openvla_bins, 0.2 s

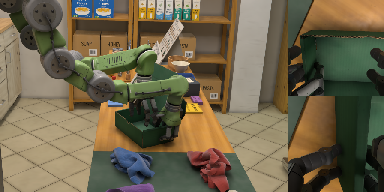R 84 172 1736, -17 84 52, -49 -53 69, 2, tips 18 2 142, 18 20 145, -18 21 144, -18 2 142. L -5 86 1731, -4 95 32, -52 -29 80, 99, tips 18 57 147, 18 -58 146, -18 -57 147, -18 57 147. Base. Camera 1592, 3 -94 -33

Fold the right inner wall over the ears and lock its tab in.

128 128 128 128 128 128 0 128 128 128 128 128 128 128 128 128 128 128 128 128 132 130 128 128 128 200 128 128 128 128 128 128 128 128 128 128 128 128 128 128 128
